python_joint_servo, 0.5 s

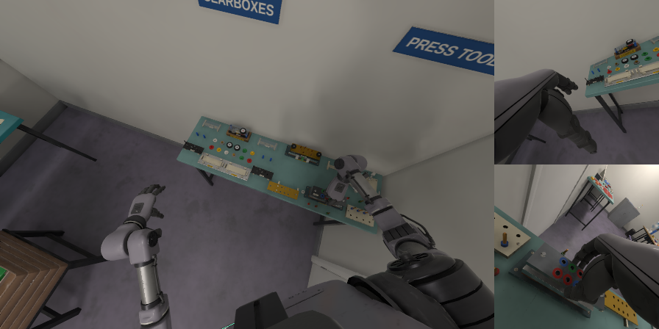R joints -11 39 85 63 -104 -143, 217 -469 79, 2 3 -100, -75 66 0, 44, tips 14 16 124, 23 74 126, 5 75 126, -12 43 56, -28 40 51. L joints -14 14 123 22 -59 -7, 436 277 232, 21 -9 -97, -94 24 -23, 96, tips 15 12 123, 26 -105 124, 5 -106 125, -16 -106 122, -40 -102 103. Torso joints 645. Base. Camera 213 -19 933, 34 -12 -93, -35 -94 0
right.servo_j([-0.189, 0.680, 1.483, 1.107, -1.816, -2.495])
right.gripper.move(0.044)
right.move_thumb(0.014, 0.016, 0.124)
right.move_index(0.023, 0.074, 0.126)
right.move_middle(0.005, 0.075, 0.126)
right.move_ring(-0.012, 0.043, 0.056)
right.move_little(-0.028, 0.040, 0.051)
left.servo_j([-0.246, 0.248, 2.150, 0.382, -1.022, -0.116])
left.gripper.move(0.096)
left.move_thumb(0.015, 0.012, 0.123)
left.move_index(0.026, -0.105, 0.124)
left.move_middle(0.005, -0.106, 0.125)
left.move_ring(-0.016, -0.106, 0.122)
left.move_little(-0.040, -0.102, 0.103)
torso.move(0.645)
base.move(0.000, 0.000, 0.000)

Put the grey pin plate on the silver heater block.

right.servo_j([-0.183, 0.686, 1.476, 1.110, -1.819, -2.500])
right.gripper.move(0.029)
right.move_thumb(0.018, 0.050, 0.114)
right.move_index(0.022, 0.057, 0.121)
right.move_middle(0.005, 0.057, 0.120)
right.move_little(-0.027, 0.040, 0.051)
left.servo_j([-0.246, 0.243, 2.149, 0.381, -1.022, -0.119])
